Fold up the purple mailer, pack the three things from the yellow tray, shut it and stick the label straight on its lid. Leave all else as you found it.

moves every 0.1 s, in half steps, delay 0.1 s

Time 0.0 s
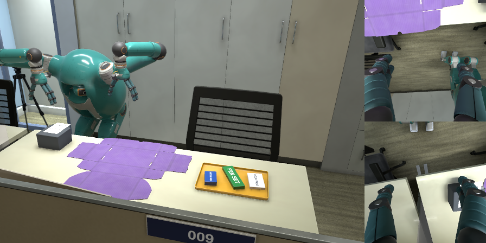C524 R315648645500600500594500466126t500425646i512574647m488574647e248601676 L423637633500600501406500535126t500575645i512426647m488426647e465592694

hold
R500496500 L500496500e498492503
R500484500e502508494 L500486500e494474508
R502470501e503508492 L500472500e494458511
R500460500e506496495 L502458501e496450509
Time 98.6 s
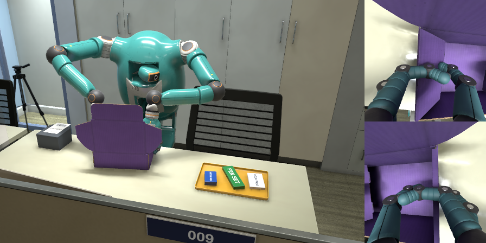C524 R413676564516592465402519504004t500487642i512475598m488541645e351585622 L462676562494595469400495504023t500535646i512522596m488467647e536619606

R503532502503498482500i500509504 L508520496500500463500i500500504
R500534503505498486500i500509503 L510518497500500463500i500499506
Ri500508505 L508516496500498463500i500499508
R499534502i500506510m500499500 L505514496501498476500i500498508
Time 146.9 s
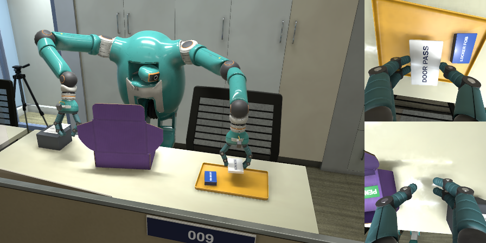C524 R375657566498594466401503514032t500475645i512524647m488524647e333570638 L555672534501600493401502510056t500537645i512463646m488464646e554595609

L441484559
L430480570500498503500
L425478574
L425478574
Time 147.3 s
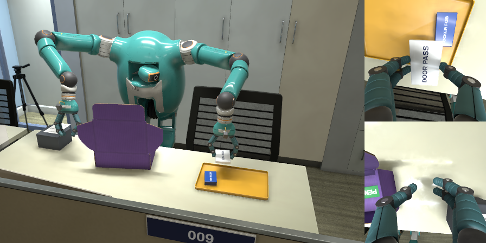C524 R375657566498594466401503514032t500475645i512524647m488524647e333570638 L540668549501600493400501509056t500537645i512463646m488464646e567586619

L425480574
L423480573502498501500
L420480567
L413482557502498501500
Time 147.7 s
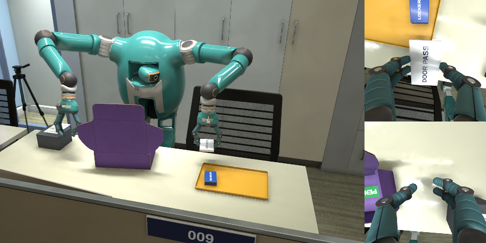C524 R375657566498594467401503514032t500475645i512524647m488524647e333570638 L525664563500600493400501508056t500537645i512463646m488464646e570583623

L406488540e475496474
L399492525
L396494510502498501500
L393500500
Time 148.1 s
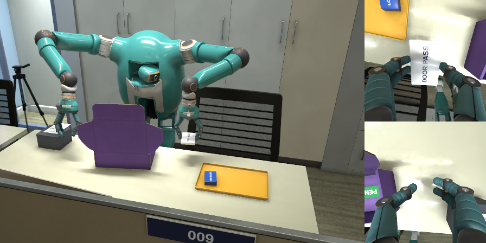C524 R375657566498594467401503514032t500475645i512524647m488524647e334570638 L502661571500600494400501507056t500537645i512463646m488464646e562583615

L394500496
L395498494499498502500
L395498494e420508453
L394498496
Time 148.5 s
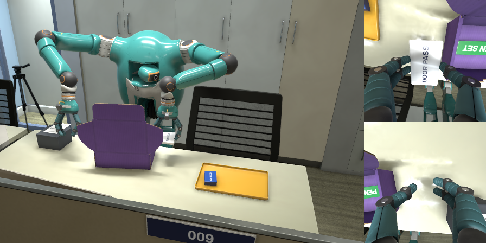C524 R375657566498594467401503514032t500475645i512524647m488524647e334570638 L482661570500600494400500506056t500537645i512463646m488464646e550586606

L394498496
L395498494499498502500
L394500496
L396504495
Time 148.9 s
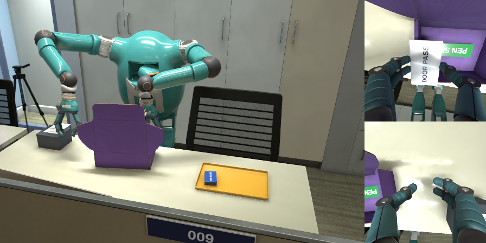C524 R375657566498594467401503514032t500475645i512524647m488524647e333570638 L455661569499600494400500505056t500537645i512463646m488464646e526589596

L400514493
L418538493
L452570491
L483586490
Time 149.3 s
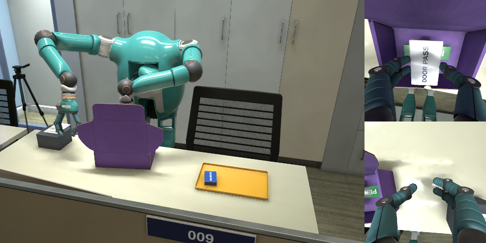C524 R374657566498594467401503514032t500475645i512524647m488524647e333570638 L438669567500600494400500505056t500537645i512463646m488464646e508595595

L499572494
L501546498
L500528500500498500500
L500516500
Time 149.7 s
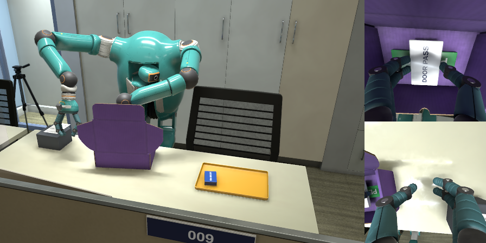C524 R375657566498594466401503514032t500475645i512524647m488524647e333570638 L438681566499600494400500504056t500537645i512463646m488464646e506602596

hold
L500502500
L500500500
hold
Lt500491499i500507499m500507499
Lt500499500i500501500m500501500
Lt500501500i500499500m500499500
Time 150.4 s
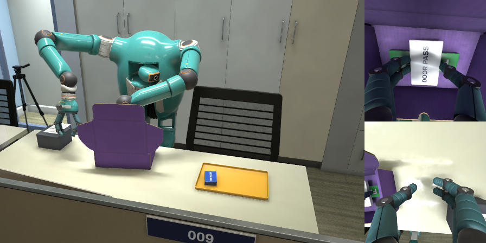C524 R375657566498594467401503514032t500475645i512524647m488524647e333570638 L438682566499600494400500504057t500538646i512463646m488463647e506603596

Lt500502500i500497500m500497500
Lt500503500i500496500m500496500
Lt500506500i500494500m500494500
Lt500514500i500487500m500487500
Lt500514500i500487500m500487500
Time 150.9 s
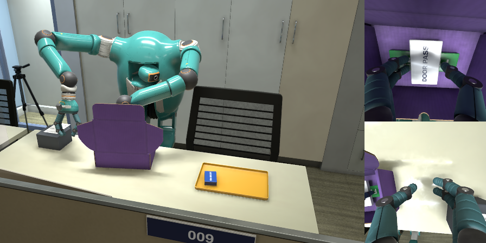C524 R375657566498594467401503514032t500475645i512524647m488524647e333570638 L438682566499600494400500504072t500545646i512456647m488456647e506603596

Lt500510500
Li500496500
hold
hold
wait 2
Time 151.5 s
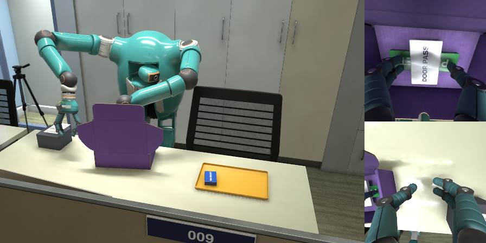C524 R375657566498594467401503514032t500475645i512524647m488524647e333570638 L438682566499600494400500504091t500555646i512447647m488447647e506603596

L500490500
L500464500
L503434502
L509414512
L525418516
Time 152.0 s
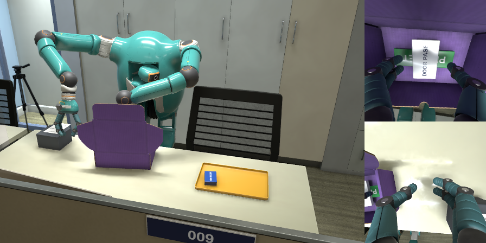C524 R375657566498594466401503514032t500475645i512524647m488524647e333570638 L438674566499600494400500504091t500555646i512447647m488447647e507598595

L560446510500500500500
L592476504e590472507
L604492500500500500500
L606498499
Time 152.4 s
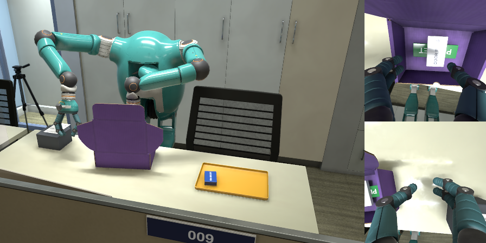C524 R375657566498594467401503514032t500475645i512524647m488524647e333570638 L453661568499600493400499504091t500555646i512447647m488447647e526589596

L606500499498500499500
L606500499
L607502500
L607502497499500502500
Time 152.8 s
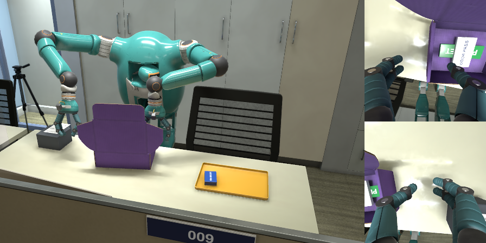C524 R375657566498594466401503514032t500475645i512524647m488524647e333570638 L476661568499600492400500504091t500555646i512447647m488447647e546587604

L606500494497500500500
L604500488
L599500471e550484540
L592502454498500499500e532488527
